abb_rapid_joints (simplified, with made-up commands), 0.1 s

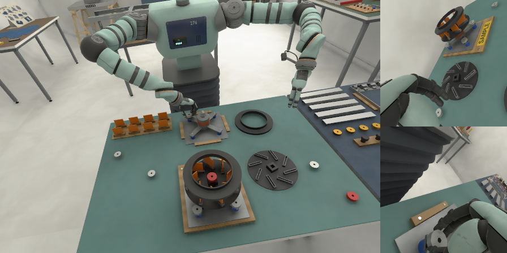R joints 94 49 -113 112 125 -24 -49, 352 -57 44, 0 -1 -100, -29 96 -1, 21, tips 15 22 104, 21 54 106, 6 56 105. L joints 54 82 -49 100 104 -57 15, 530 331 173, 0 0 -100, -86 51 0, 48, tips 12 -9 104, 20 -69 105, 5 -69 106. Torso joints 256. Base. Camera 1098 -89 644, -74 3 -67, 13 99 -10
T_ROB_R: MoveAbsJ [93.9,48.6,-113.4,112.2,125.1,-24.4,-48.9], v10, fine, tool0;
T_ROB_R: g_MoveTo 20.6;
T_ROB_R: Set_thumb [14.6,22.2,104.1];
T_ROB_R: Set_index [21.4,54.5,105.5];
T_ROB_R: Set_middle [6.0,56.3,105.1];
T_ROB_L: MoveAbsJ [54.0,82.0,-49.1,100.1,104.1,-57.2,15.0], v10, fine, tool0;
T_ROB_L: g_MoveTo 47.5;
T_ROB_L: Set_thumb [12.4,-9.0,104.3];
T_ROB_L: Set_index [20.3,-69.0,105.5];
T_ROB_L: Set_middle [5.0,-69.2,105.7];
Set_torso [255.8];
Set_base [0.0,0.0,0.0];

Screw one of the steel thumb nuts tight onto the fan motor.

T_ROB_R: MoveAbsJ [113.2,36.7,-138.9,118.7,117.8,12.8,-33.9], v1500, fine, tool0;
T_ROB_R: g_MoveTo 5.8;
T_ROB_R: Set_thumb [14.6,39.9,98.5];
T_ROB_R: Set_index [19.0,43.7,102.2];
T_ROB_R: Set_middle [5.3,46.9,101.5];
T_ROB_L: MoveAbsJ [54.1,82.2,-48.9,100.0,104.5,-57.3,14.8], v10, fine, tool0;
T_ROB_L: g_MoveTo 47.8;
T_ROB_L: Set_thumb [12.5,-9.1,104.4];
T_ROB_L: Set_index [19.9,-69.5,105.4];
T_ROB_L: Set_middle [4.9,-69.7,105.7];
Set_torso [254.1];
Set_base [0.1,-0.2,0.0];
